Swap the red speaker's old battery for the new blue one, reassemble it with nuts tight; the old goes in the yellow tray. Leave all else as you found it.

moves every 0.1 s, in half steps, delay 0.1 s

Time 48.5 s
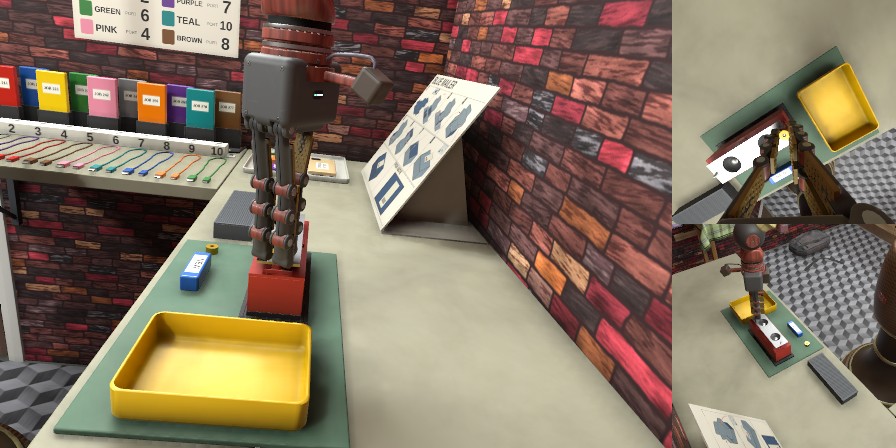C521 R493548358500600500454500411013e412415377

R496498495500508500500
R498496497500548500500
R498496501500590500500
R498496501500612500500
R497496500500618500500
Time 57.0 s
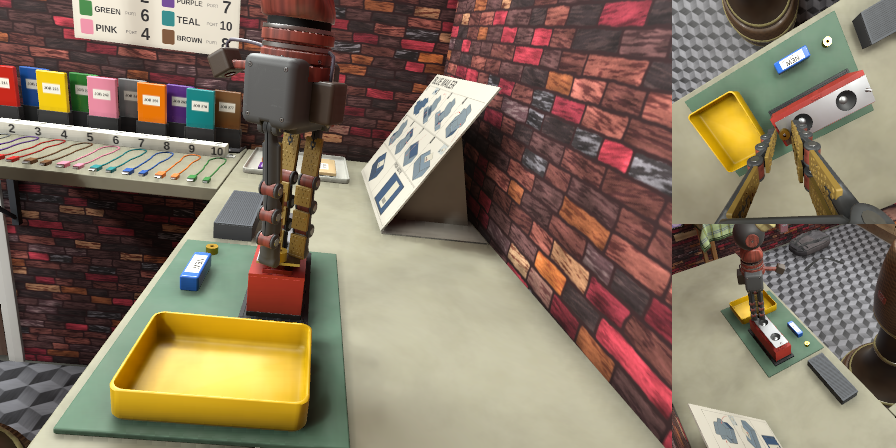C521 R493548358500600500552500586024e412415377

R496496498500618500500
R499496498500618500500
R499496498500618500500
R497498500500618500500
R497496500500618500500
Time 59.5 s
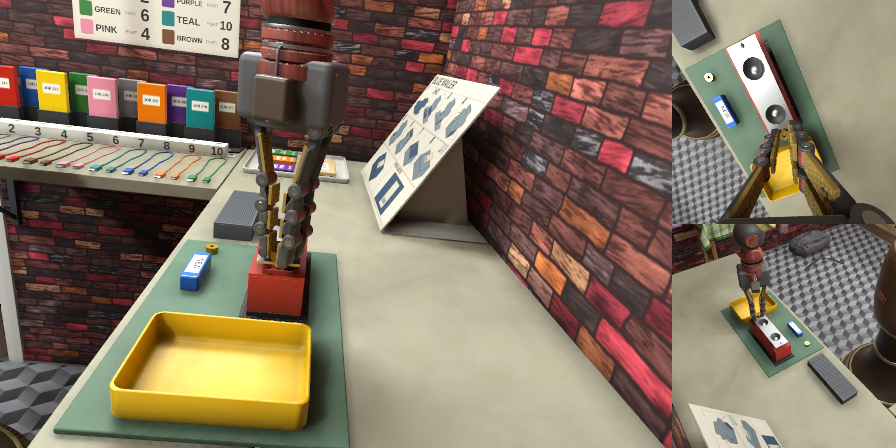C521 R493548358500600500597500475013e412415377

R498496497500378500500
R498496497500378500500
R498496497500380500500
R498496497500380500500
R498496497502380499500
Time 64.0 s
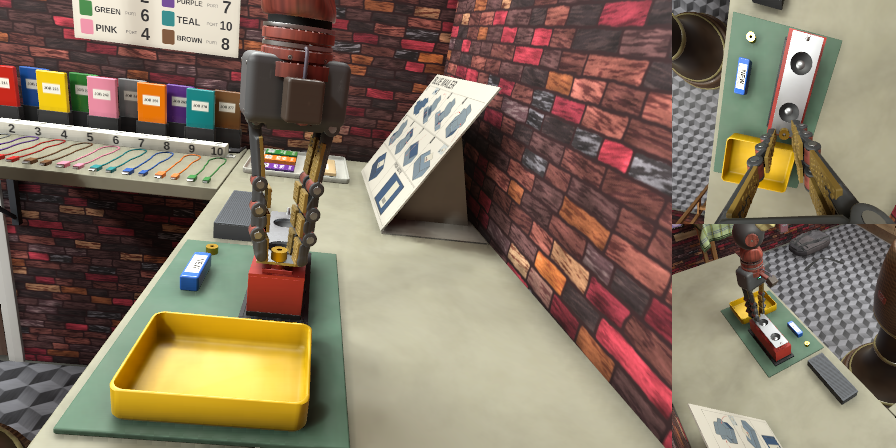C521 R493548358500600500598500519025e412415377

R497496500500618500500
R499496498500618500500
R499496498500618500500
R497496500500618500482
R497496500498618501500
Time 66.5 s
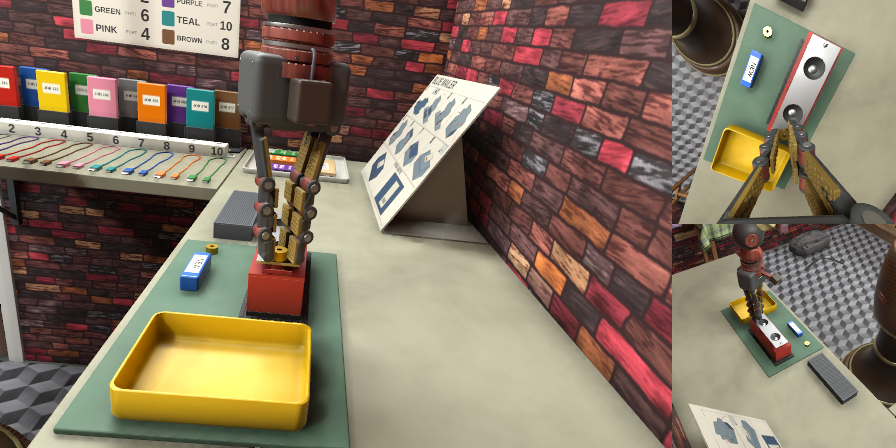C521 R493548358500600500583500555014e412415377

R496496498500380500500
R497496500500380500500
R496496498500380500500
R496496498500380500500
R496496498500382500500
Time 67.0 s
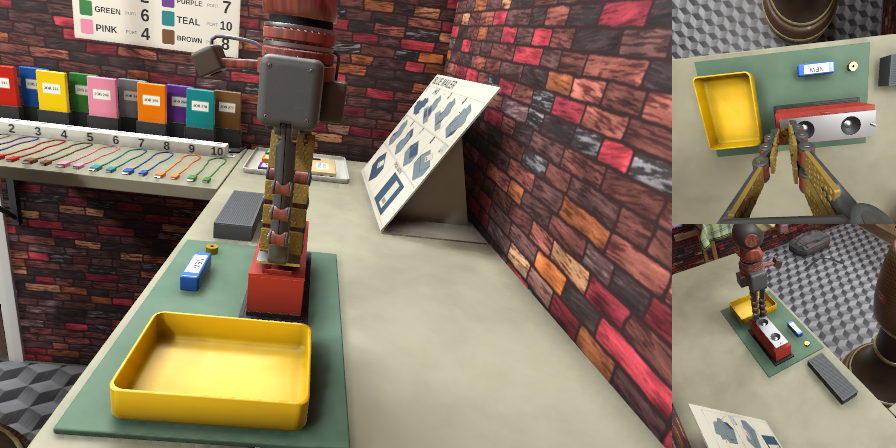C521 R493548358500600500493500600014e412415377

R496496498500382500500
R496496498500382500500
R496496498500380500500
R495496496500380500500
R495496496501382502500
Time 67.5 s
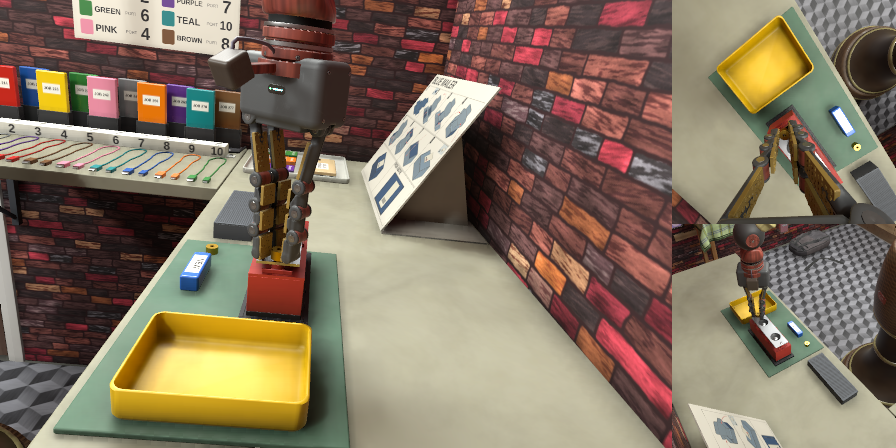C521 R493548358500600499410500544014e412415378

R495496496501382502500
R495496496500382500500
R496496495500380500500
R496496495500380500500
R496496495500388500510
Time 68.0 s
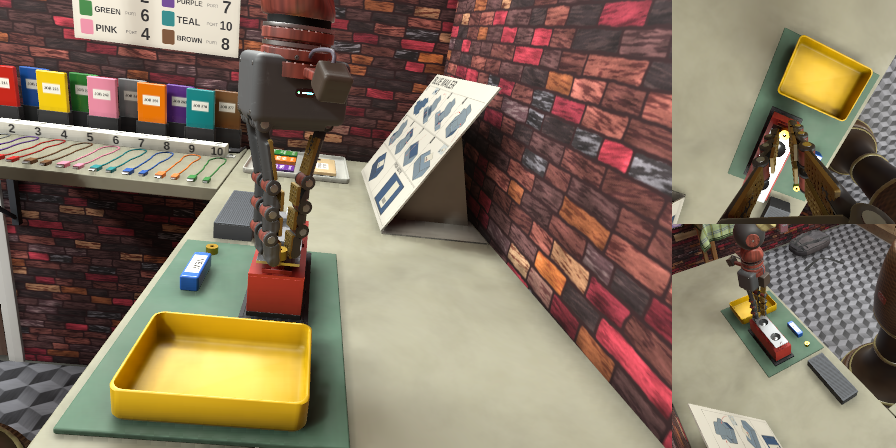C521 R493548358500600500417500444014e411415377

R496496495500428500500
Re513500498
R496496495499496498500
R498496497499508498500
R497496500500548500500
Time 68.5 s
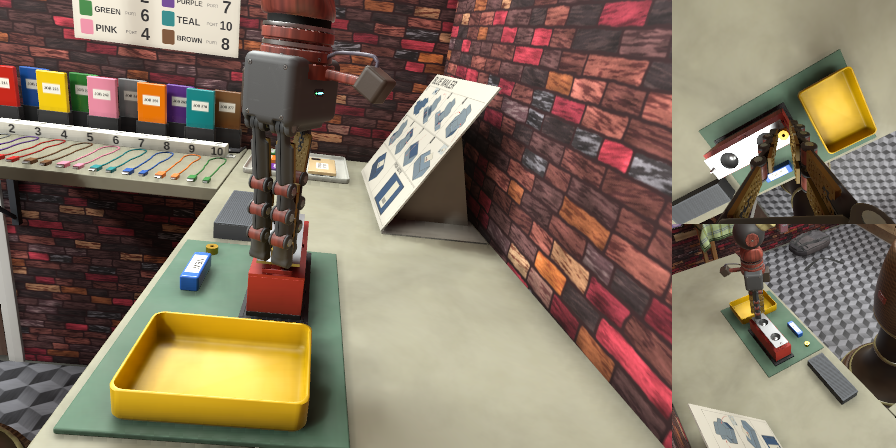C521 R493548357500600500457500410021e412414377

R498496501500590500500
R497498500500614500500
R497498500500618500500
R497496500500618500500
R497496500500618500500
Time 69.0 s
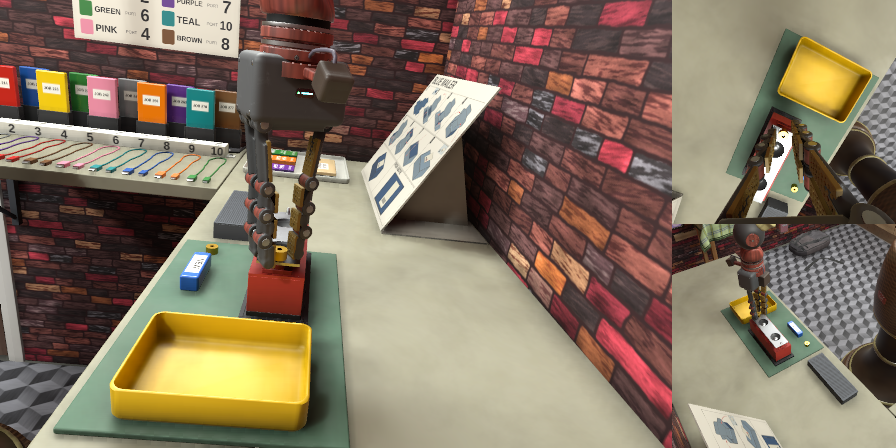C521 R493548358500600500408500461024e412414377

R497496500500620500500
R497496500500620500500
R499496498500618500500
R496496498500618500500
R496496498500618500500
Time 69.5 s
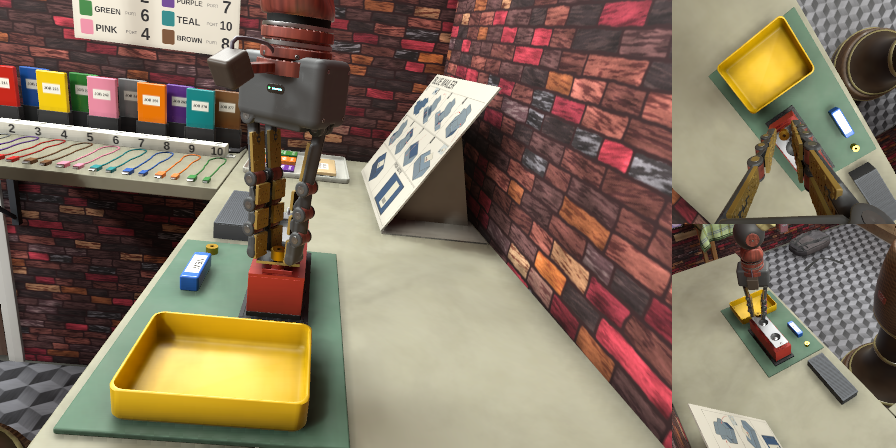C521 R493548358500600500420500560024e412414377

R497496500500620500500
R497498500500620500500
R497498500500618500500
R497496500500618500500
R499496498500618500500
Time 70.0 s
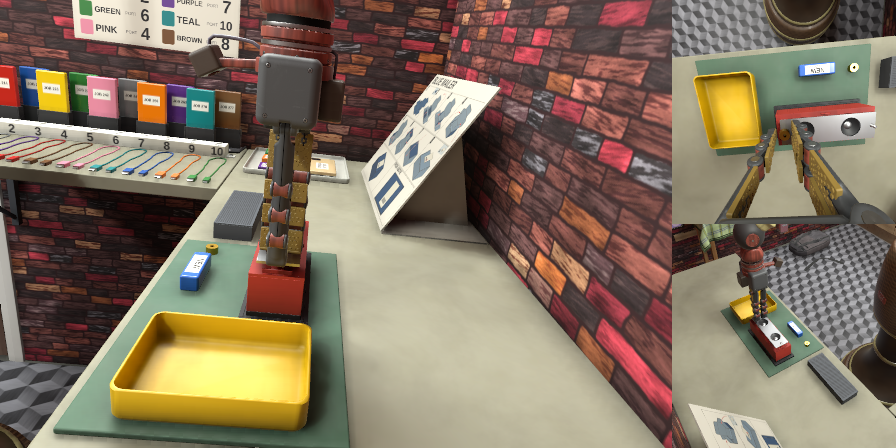C521 R493548358500600500513500599024e412414377

R497496500500618500500
R496496498500618500500
R496496498500620500500
R497496500500620500500
R497496500500618500500
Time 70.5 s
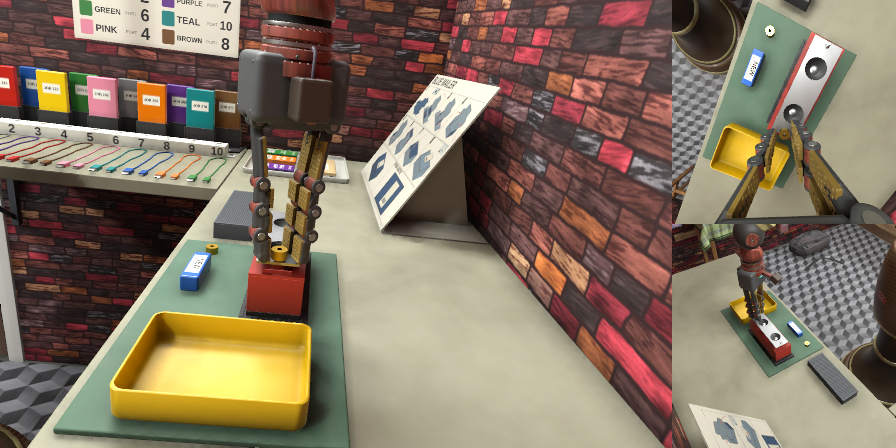C521 R493548358500600500592500539024e412414377

R497496500500618500500
R499496498500618500500
R499496498500618500500
R497498500500618500500
R496498498499620498482
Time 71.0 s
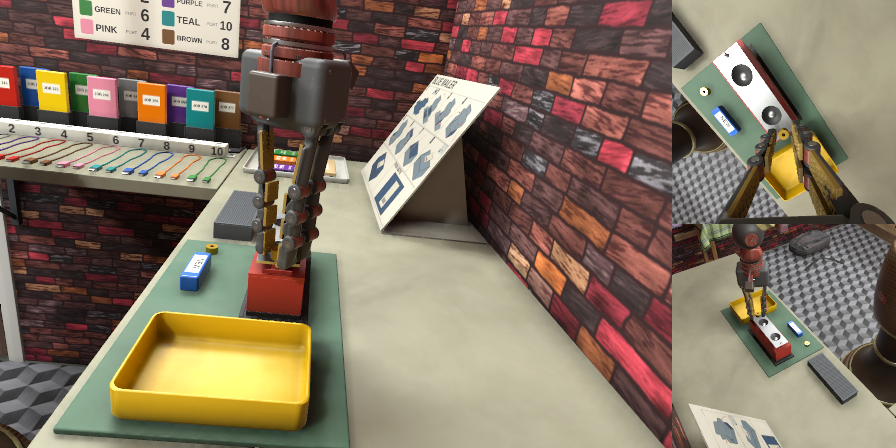C521 R493548358500600500580500440024e412415377

R497496500499620498500
R497494500500610500500
R497496500500572500500
hold
hold
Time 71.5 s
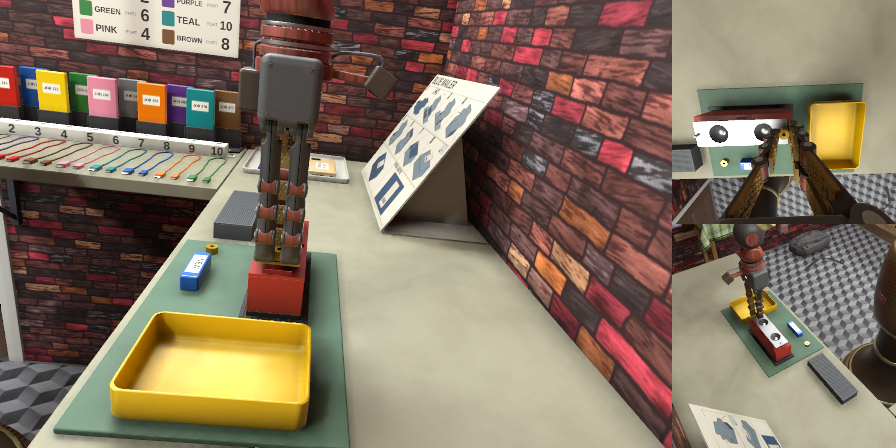C521 R493548358500600500499500400015e412415377

hold
hold
hold
R498496497500454500500
R498496497500406500500
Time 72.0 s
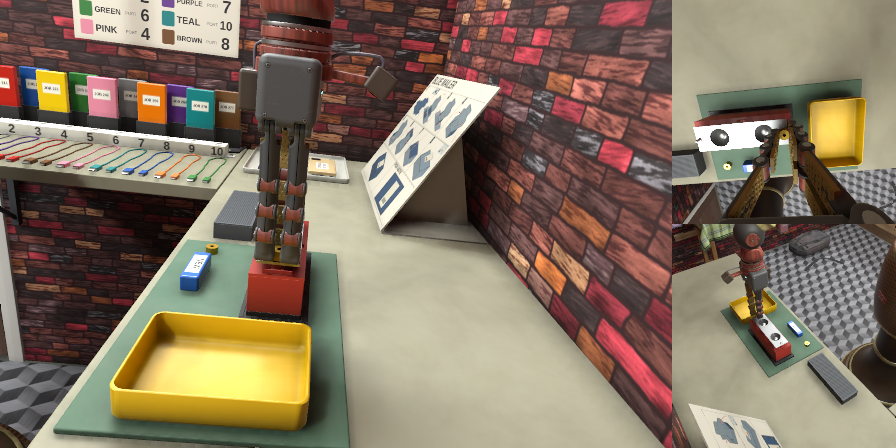C521 R493548358500600500497500400014e412415377

R498496497500382500500
R498496497502380499500
R498496497502378499500
R498496497502378499500
R498496497499378498500
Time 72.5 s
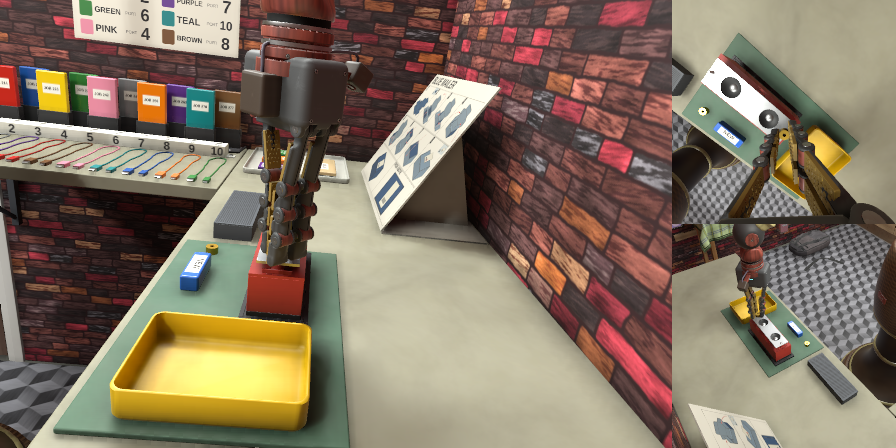C521 R493548358500600501578501437014e412415377

R498496497499378498500
R498496497500378500500
R498496497500380500500
R498496497502380499500
R498496497502380499500
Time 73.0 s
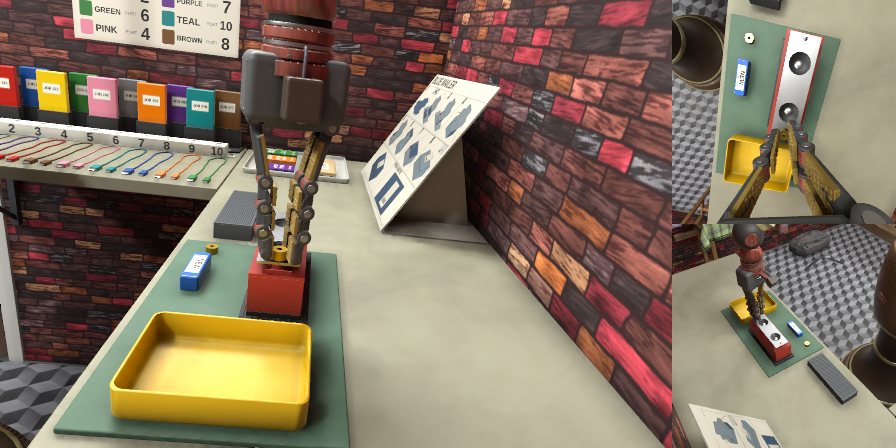C521 R493548358500600500593500537014e412415377

R498496497500380500500
R496496498500380500500
R496496498500380500500
R496496498500382500500
R496496498500382500500
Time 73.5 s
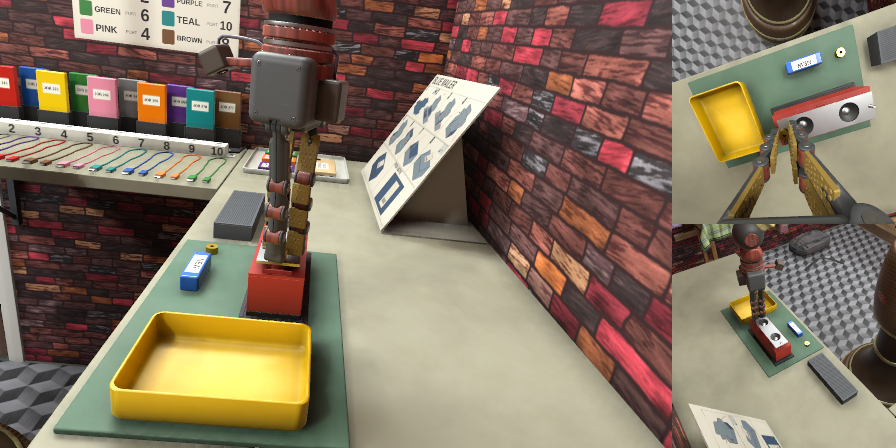C521 R493548358500600500514500599014e412415377

R496496498500380500500
R496496498500380500500
R496496498500380500500
R496496498500380500500
R496496498500380500500
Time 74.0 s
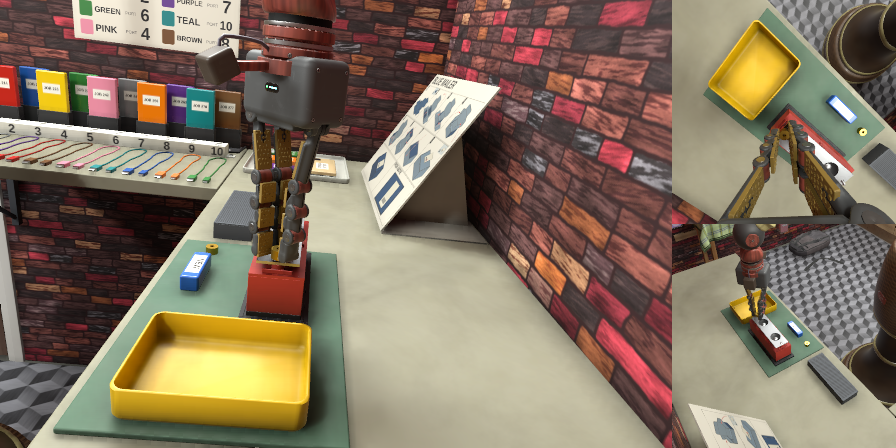C521 R493548358500600499422500562014e412415378

R495496496500380500500
R495496496500380500500
R496496495500382500500
R496496495500382500500
R496496495500380500500
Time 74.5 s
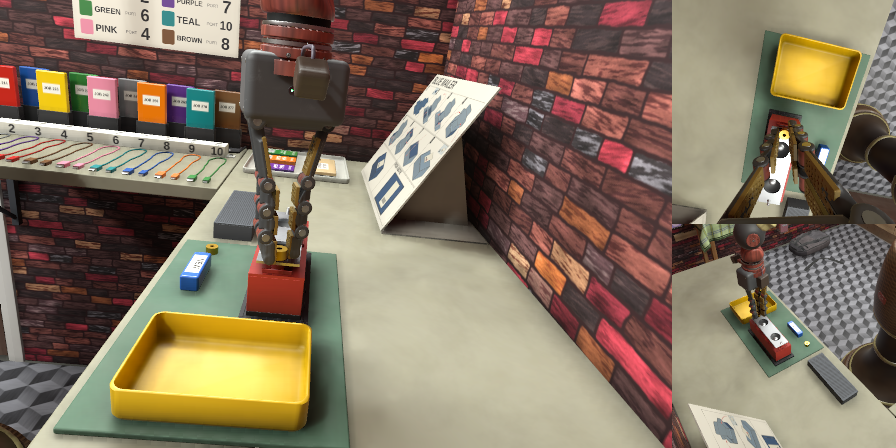C521 R493548358500600500407500463013e411414378

R498496497500388500500
R498492497500428500500
R498490497500470500500
R498488497
R498490497
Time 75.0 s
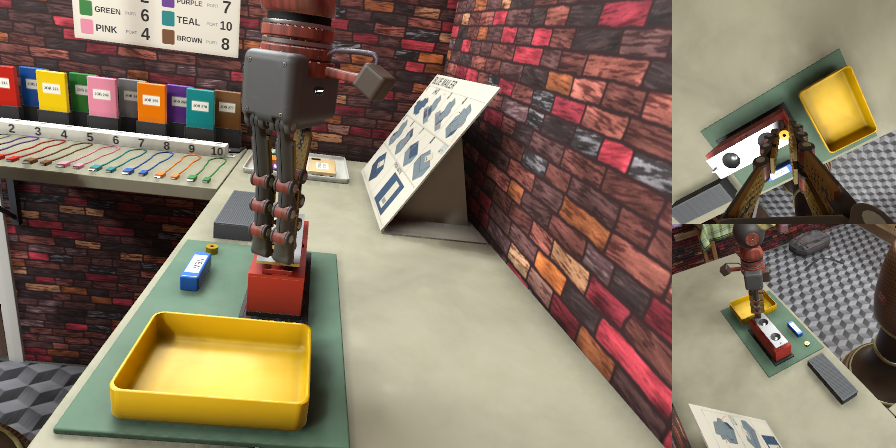C521 R493547358500600500456500410013e411414377

hold
hold
hold
R498490497
R496484498
R490472497499510498500
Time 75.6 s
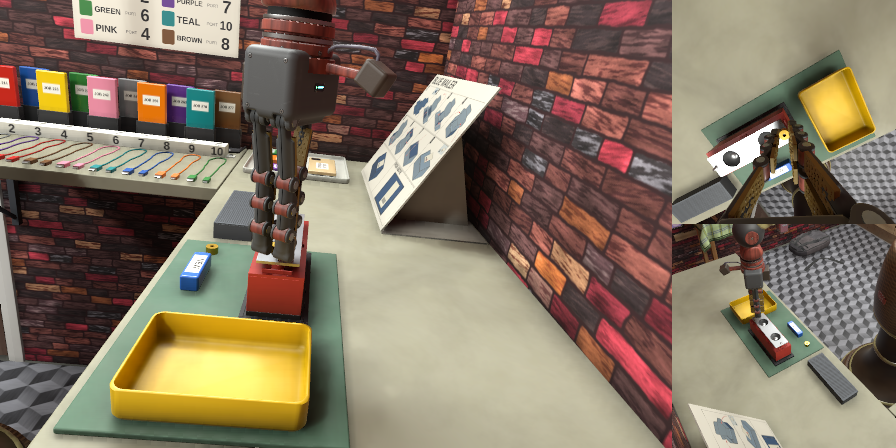C521 R493546358500600500457500410013e411414377

R480468500500522500500
R462476499500544500500
R444496499501564502500
R436512498500578500500
R435522497498582501500
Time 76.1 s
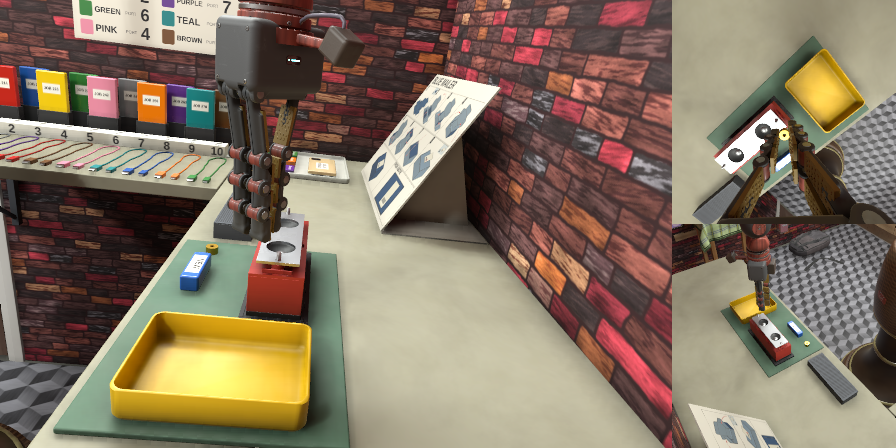C521 R487542357501600500433500426013e405408378

R436538498500578503500
R442556499501572502500
R452566499500560500500
R460564497500546500500
R472554499498530501500
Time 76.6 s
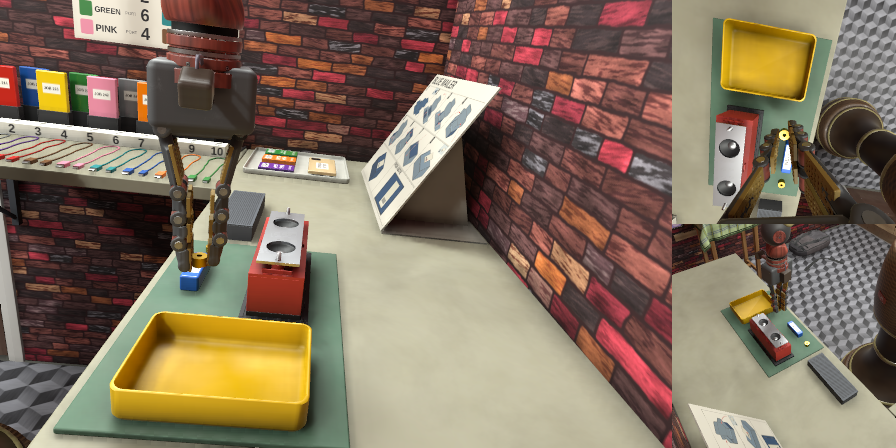C521 R472554357500600500402500482013e403408377

R484542499500516500500
R493530500500506500500
R497520500
R497508500
R497504500499500498518
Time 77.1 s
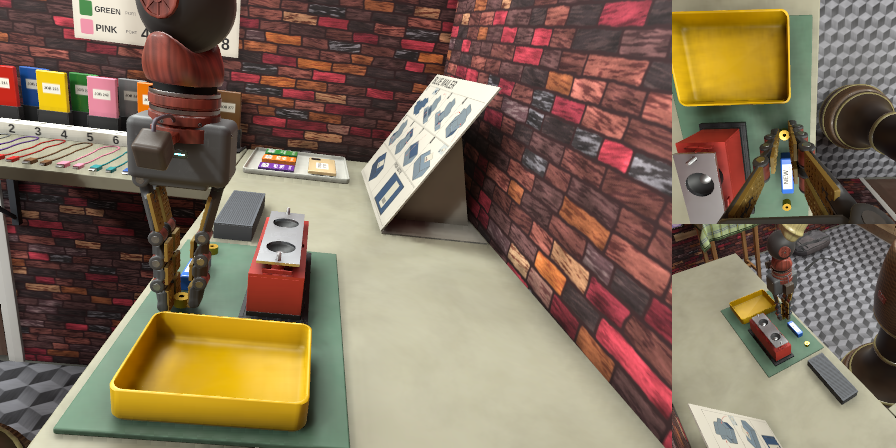C521 R469565357499600500400499496013e406414375

hold
hold
hold
hold
hold
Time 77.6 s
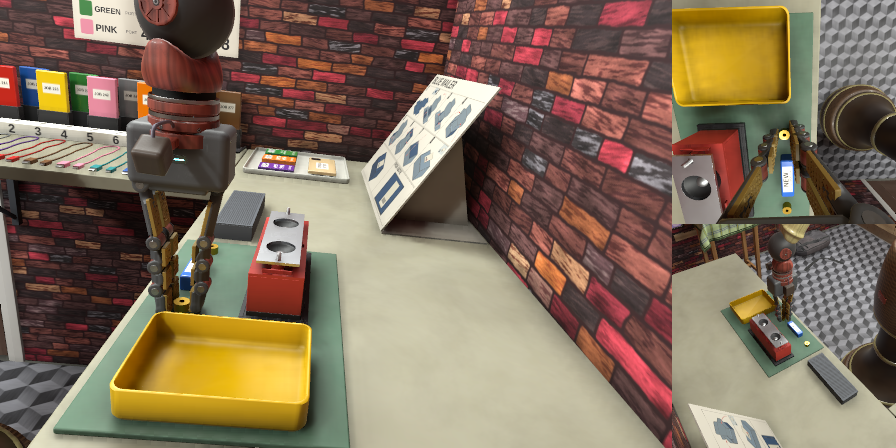C521 R469566357500600499400500496021e406414375

hold
hold
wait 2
R497484500
R497466500500500500540
R500438500502500499540
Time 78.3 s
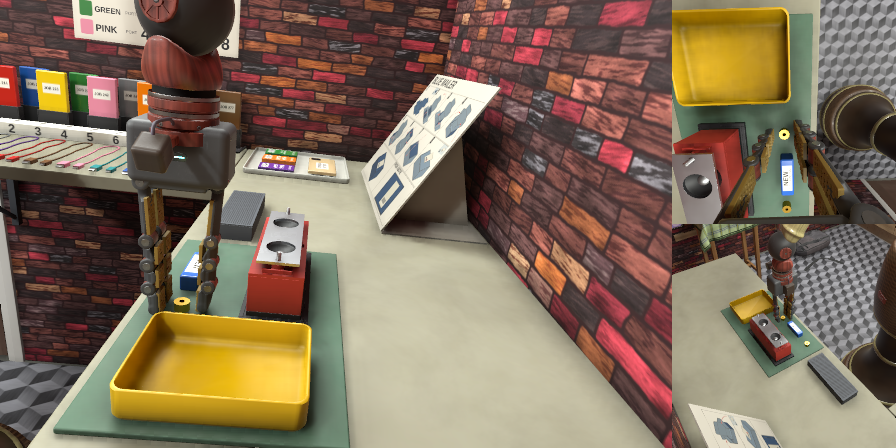C521 R469565357500600499400500496032e406414375

R504418502502500499540
R514410509500500500540
R527414522500500503540
R553436540501500502539
R574460555
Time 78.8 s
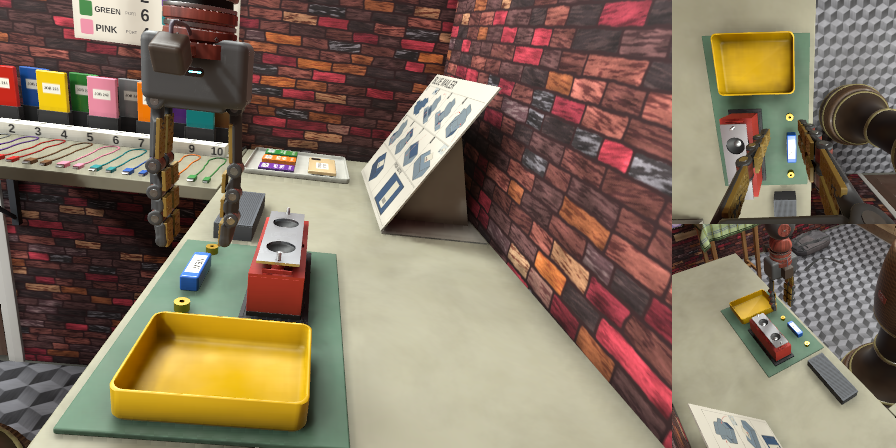C521 R473545360500600499400500496049e399404379

R581480561
R579486561
R558500547
R536514528
R514520512
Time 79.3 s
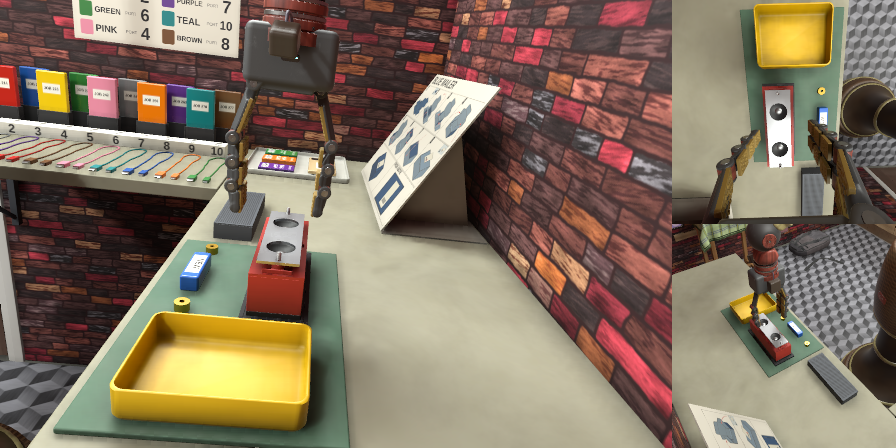C521 R491542374499600500400499496076e408408386

R504514502
R497506500
hold
R497498500
hold
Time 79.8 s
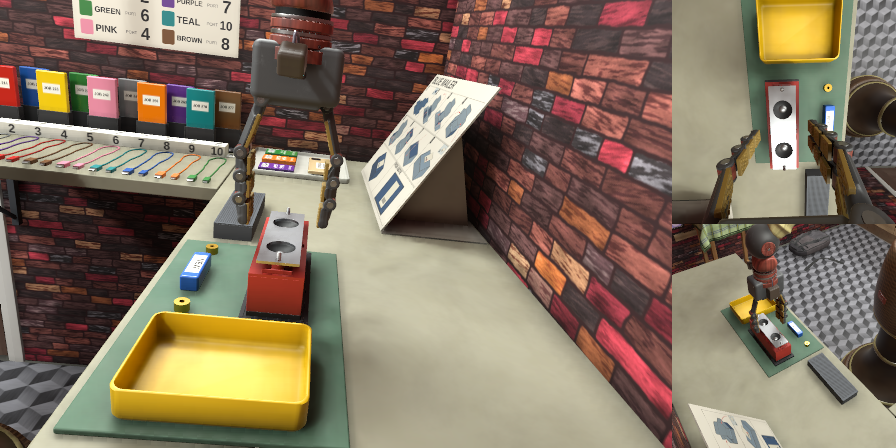C521 R493545375500600500400500496076e410411387

hold
hold
R497510500500502500500
R498524501
R498542501500502500500
R500548500
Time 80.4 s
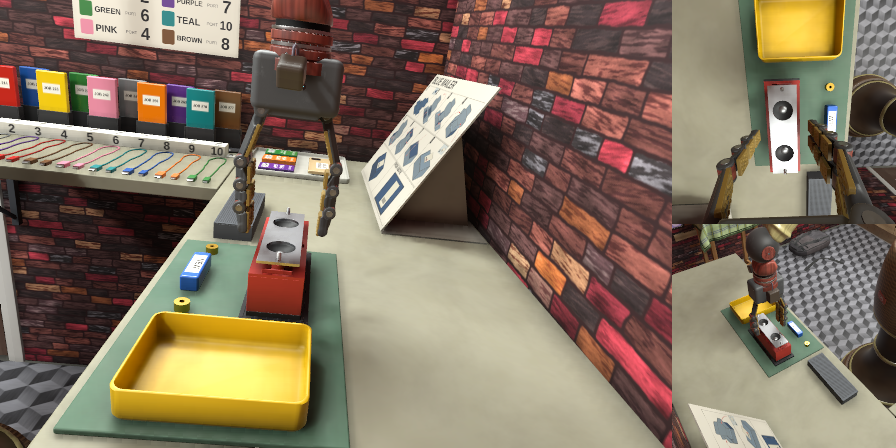C521 R493549376500600500400500497076e411413386

R497546500
R496534498499500498469
R496518498
hold
R497500500
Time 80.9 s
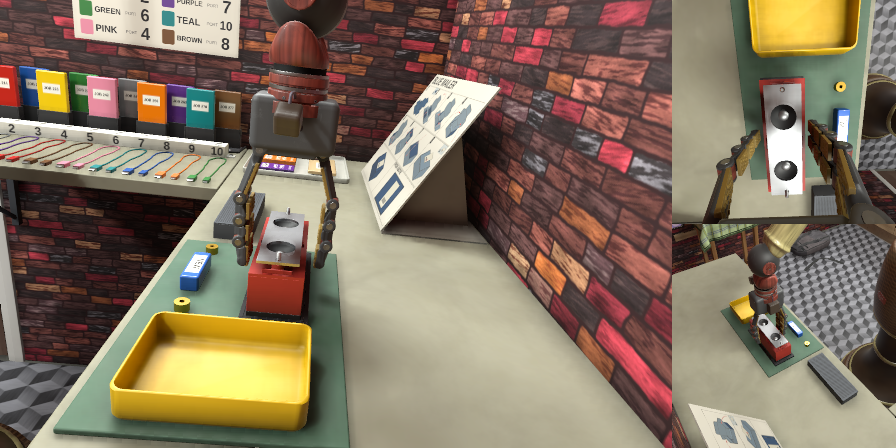C521 R493559376500600499400500498076e415419386

hold
hold
hold
hold
hold
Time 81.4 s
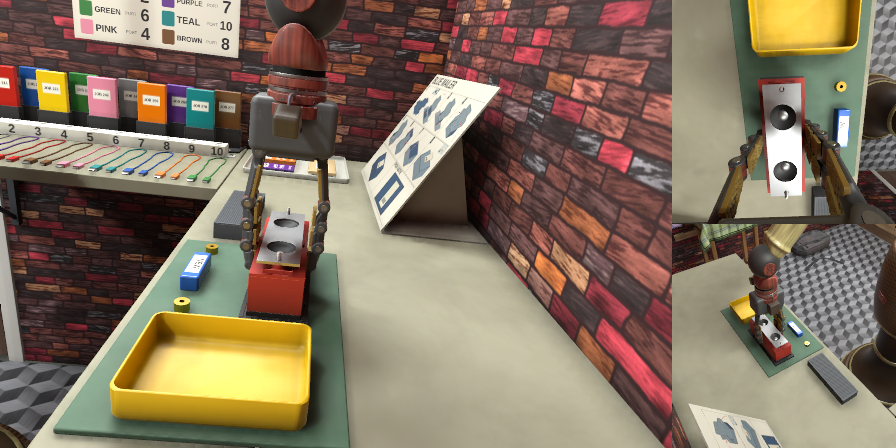C521 R493559376500600499400500498057e415419386

R497486500
R497476500
R499456498
R499440498
R499420498
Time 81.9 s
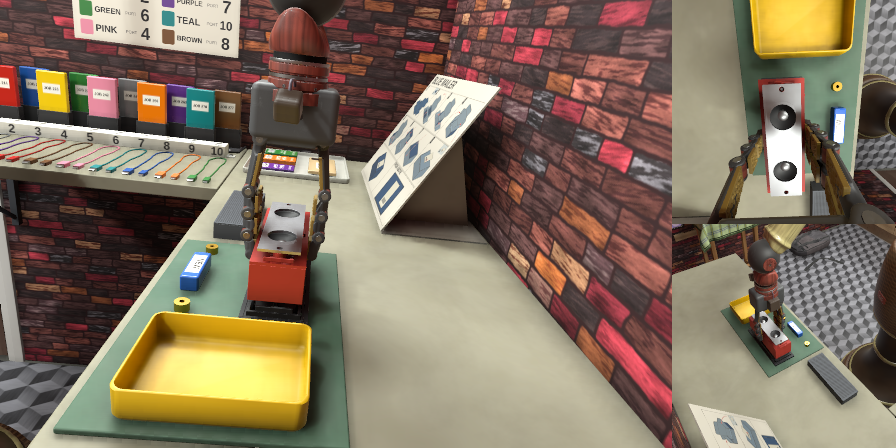C521 R493554376500600499400500498057e414417386

R497414502
R500424520
R501446544
R502472576
R503488598
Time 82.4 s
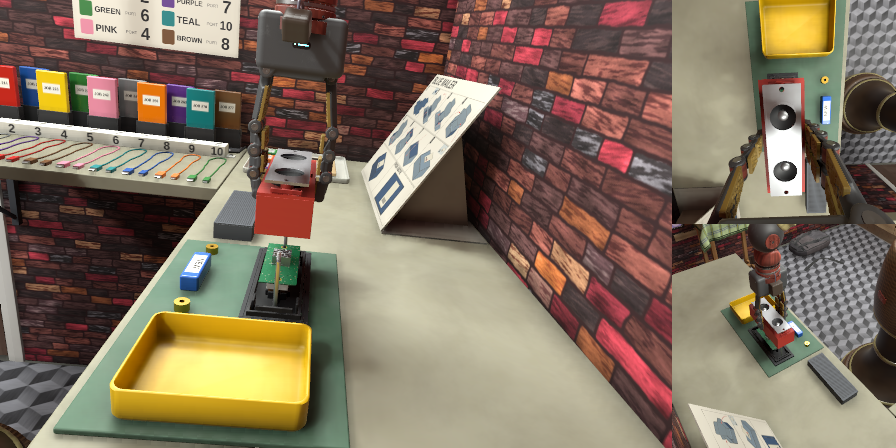C521 R493538382500600499400500498057e408408389

R501498612
R501502614
R501506614
R500514610
R502536599
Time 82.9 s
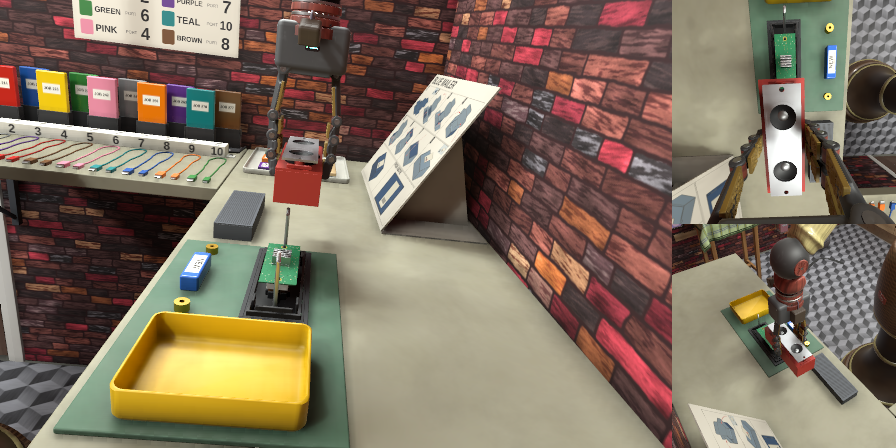C521 R494539411500600499400500498057e408408403

R501558587
R500576570
R501578554
R498566534
R497548520
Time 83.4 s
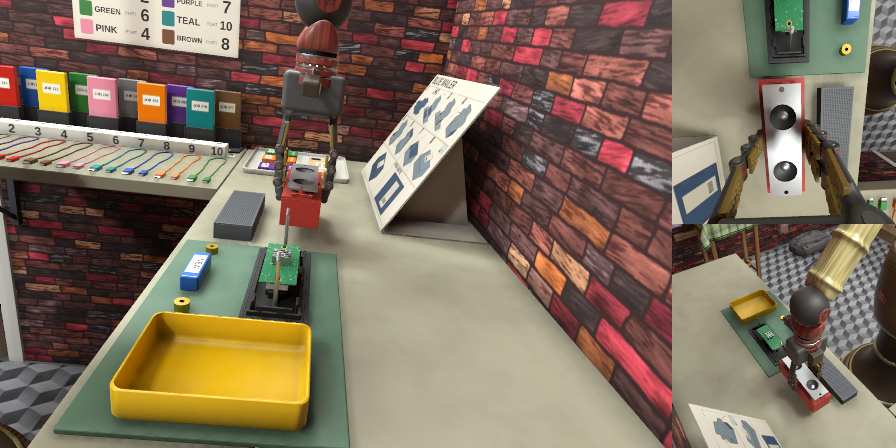C521 R495556430499600499400499498057e415419414

R498528507
R497518500
R498508497
R498506497500500500519
hold
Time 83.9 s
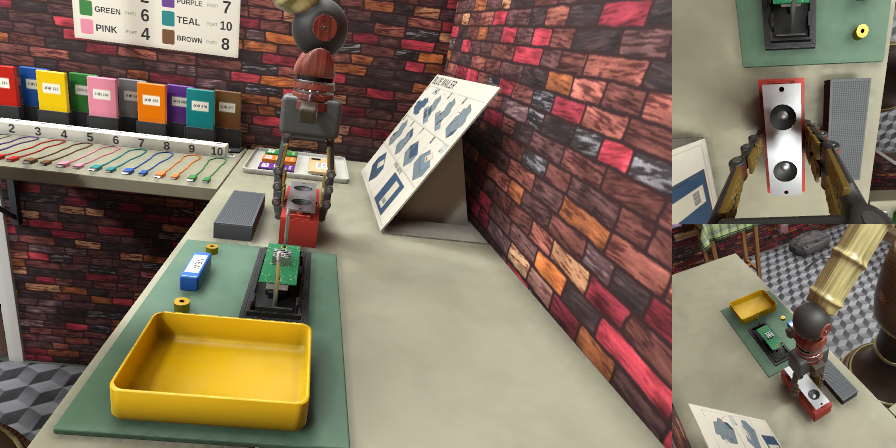C521 R495564432500600500400500498057e418424416

R497500500
hold
R497498500
hold
hold
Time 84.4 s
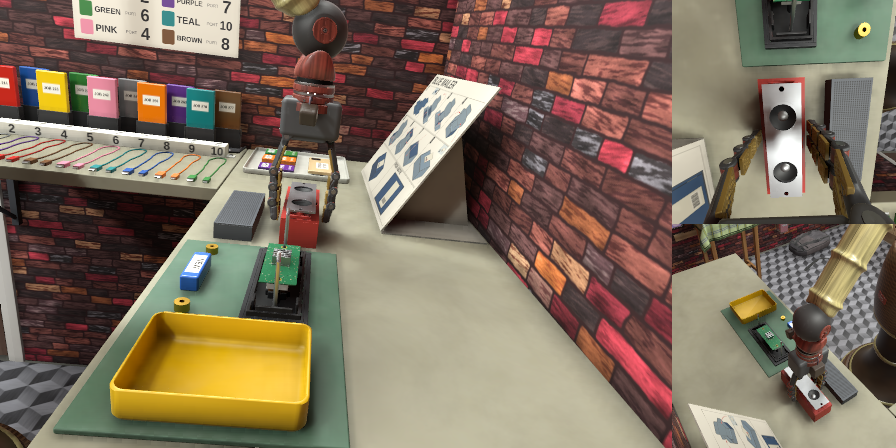C521 R495564432500600499400500498076e418425416

hold
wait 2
R497484500
R497468500
R499442498
R496428495500500500460
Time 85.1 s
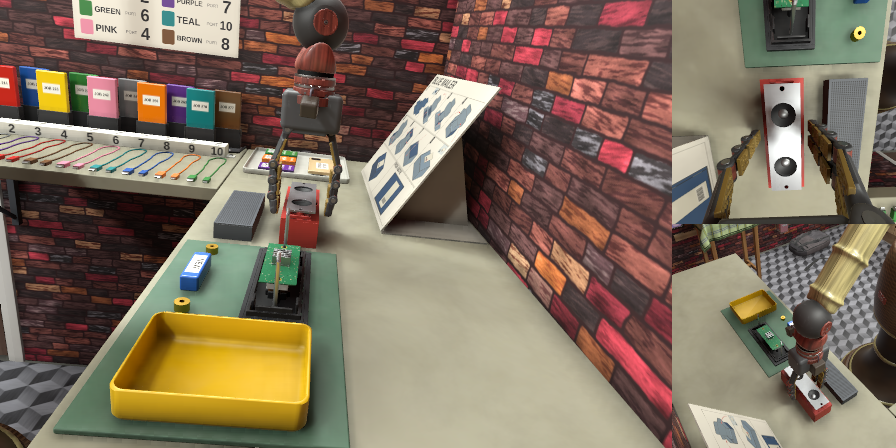C521 R495560432500600499400500498076e417423416

R497426480500500500460
R496442461500500500460
R497458432
R494470412
R494478399501500502464
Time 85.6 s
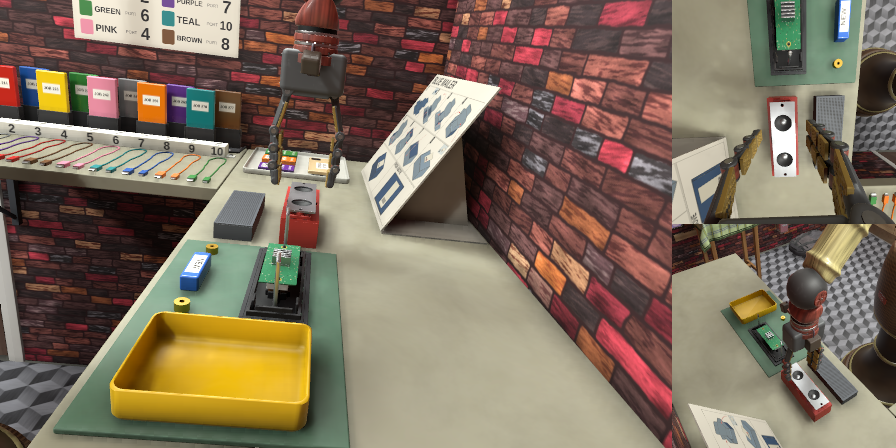C521 R495546422500600499400500498067e412414411

R493480398
R492484396
R492488396
R495492396
R493498398
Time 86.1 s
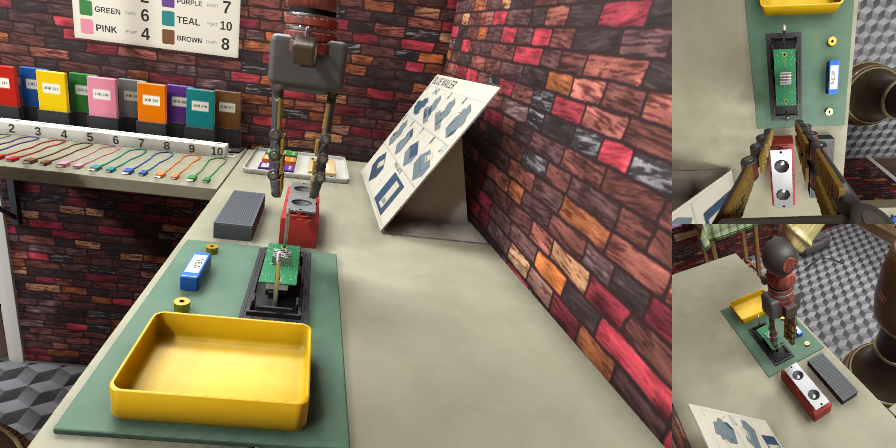C521 R494543396500600501400500498036e410410398

R493506405
R494514419
R495524446
R497528472
R496524491
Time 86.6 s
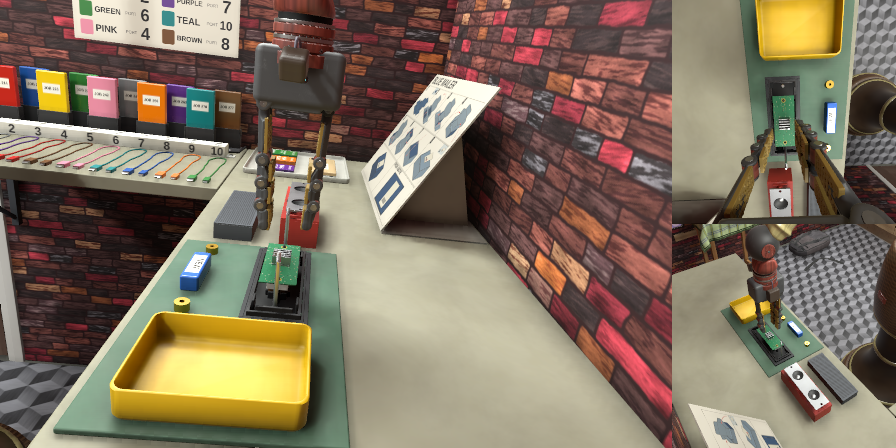C521 R493547376500600501400500498035e411412387

R498516497
R497506500
R497502500
hold
hold
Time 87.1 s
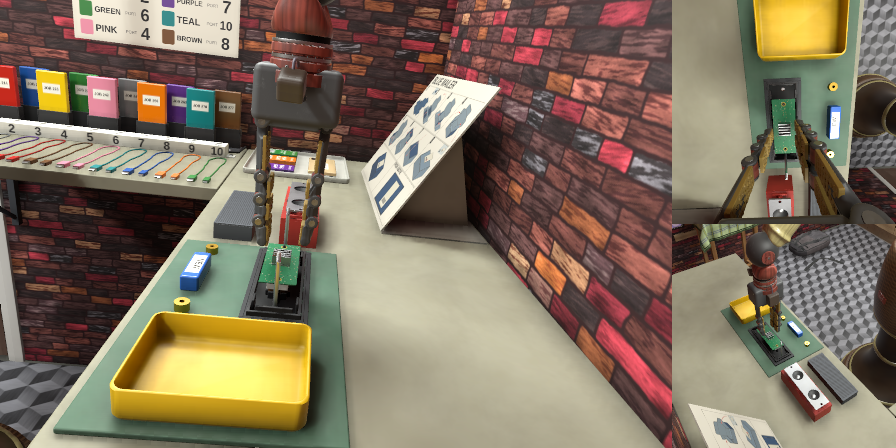C521 R493551376500600500400500498035e412415386

hold
R497508500
R496522501
R494528499
R497520500500500500475
R497510500
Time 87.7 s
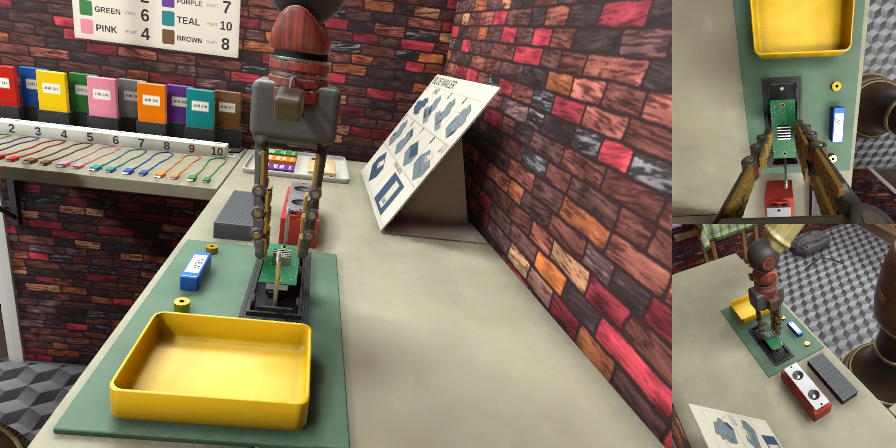C521 R493556376500600500400500498035e414417386

R497502500
hold
Re513498498
hold
hold
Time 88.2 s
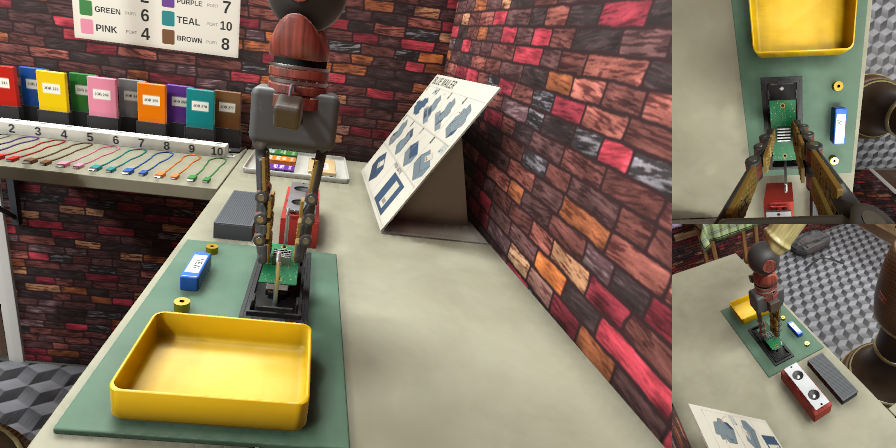C521 R493557376500600500400500498024e415418386

hold
hold
hold
R497488500
R499478498
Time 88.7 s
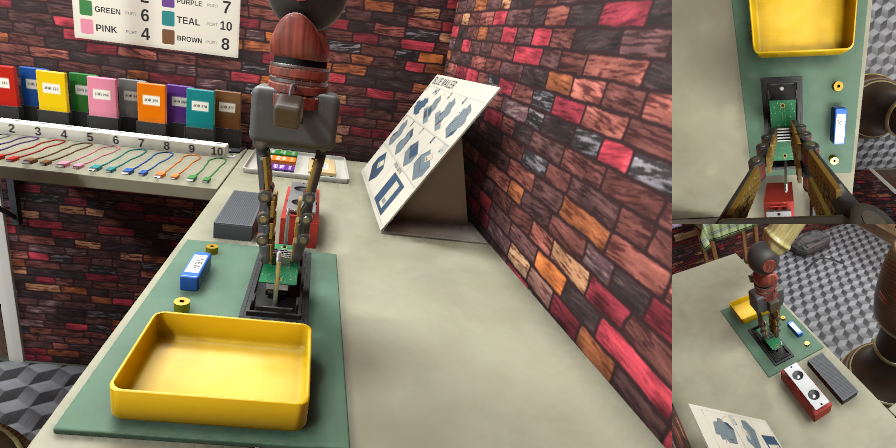C521 R493557376500600500400500498021e415417386

R506466498
R514464499
R538478501
R561498501
R577520502500500500500
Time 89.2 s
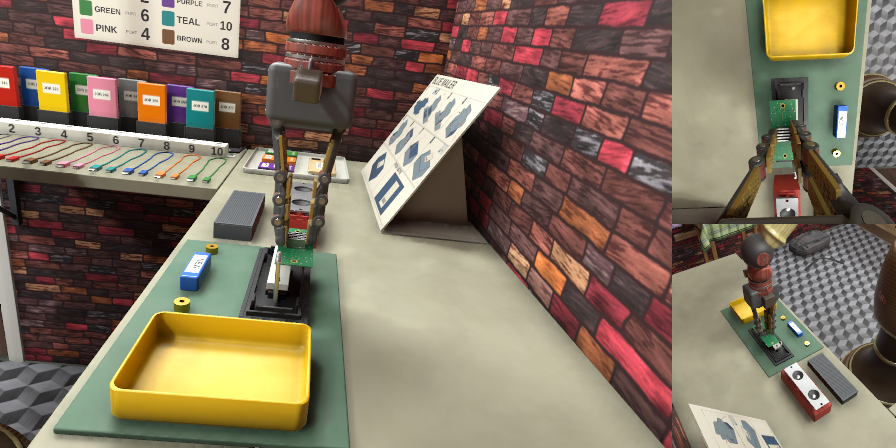C521 R498551376499600500400499498021e415416387

R586530501
R580536500
R567536499
R544534499
R523532500
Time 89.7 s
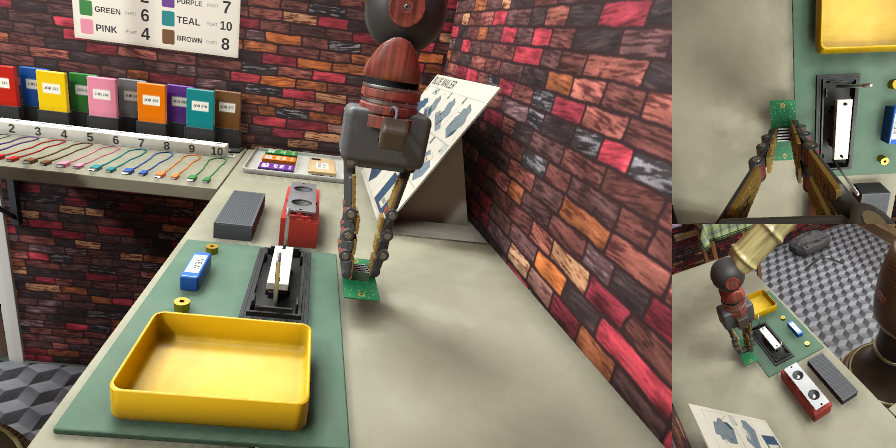C521 R518560376498600500400498498021e427435387

R507524500
R499516498
R496508498
R496506498500500500514
hold
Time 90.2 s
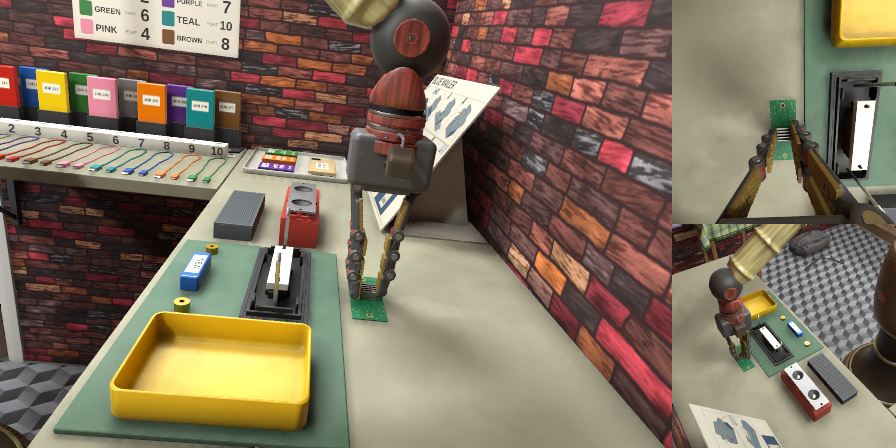C521 R520566377500600500400500498021e430442387

hold
R497500500
hold
hold
hold
